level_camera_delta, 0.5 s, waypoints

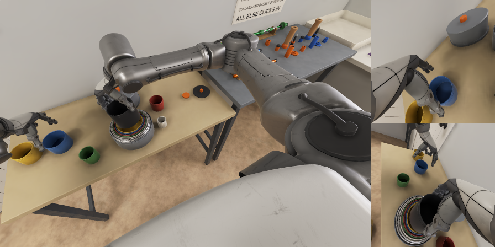R -250 442 375, 15 99 -5, -95 15 26, 91, tips 10 -4 133, 25 101 136, 7 105 135, -11 102 132. L -545 528 313, 0 100 0, 21 0 -98, 104, tips 9 11 133, 26 -113 135, 7 -113 135, -11 -42 75. Base. Camera 625, 0 82 57, 100 0 0

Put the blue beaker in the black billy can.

R502504498500500500486t497523501i499488501m500493500r500496500 L500510500500500500495t500492502i500503501m500503501r500499496 B500499500
